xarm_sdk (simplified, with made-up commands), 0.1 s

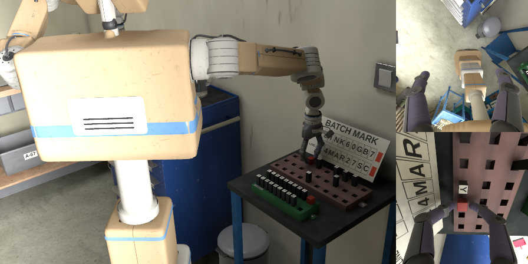R 352 -572 50, 0 0 -100, -64 77 0, 27, tips 0 -22 146, 0 22 147. L 398 98 388, 0 0 -100, 0 -100 0, 126, tips 0 75 146, 0 -74 147. Base. Camera -1059 -342 859, 89 11 -44, 9 -99 -8
right.set_servo_cartesian([352.4, -571.8, 49.6, 180.0, 0.1, -140.2])
right.set_gripper_position(185)
right.move_thumb(0.0, -22.4, 145.8)
right.move_index(0.0, 21.6, 146.8)
left.set_servo_cartesian([397.8, 98.2, 388.3, -179.9, 0.1, 0.0])
left.set_gripper_position(850)
left.move_thumb(0.0, 74.6, 146.0)
left.move_index(0.0, -74.1, 146.5)
base.move(0.0, 0.0, 0.0)

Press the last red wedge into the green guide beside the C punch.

right.set_servo_cartesian([352.1, -571.8, 49.4, 180.1, 0.1, -140.2])
right.set_gripper_position(186)
right.move_thumb(0.0, -22.5, 145.8)
right.move_index(0.0, 21.9, 146.9)
left.set_servo_cartesian([397.7, 98.4, 388.2, -179.9, 0.2, 0.0])
base.move(-0.1, -0.1, 0.0)
